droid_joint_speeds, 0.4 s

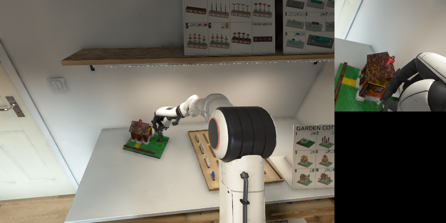R joints 3 25 94 48 51 -101, 728 128 123, 11 20 -97, 68 69 22, 0, tips 24 71 172, 32 88 176, 8 45 143, -13 47 96, -28 49 86. Torso joints 417. Base. Camera 31 149 705, 84 -7 -54, -9 -100 0

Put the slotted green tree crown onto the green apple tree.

[0.00, 0.01, 0.00, 0.01, 0.00, -0.01, 1.00, 0.000, 0.000, 0.000, 0.000, 0.000, 0.000, 0.000, 0.000, 0.000, 0.000, 0.000, 0.000, 0.000, 0.000, 0.000, 0.000, 0.000, 0.000, 0.000]
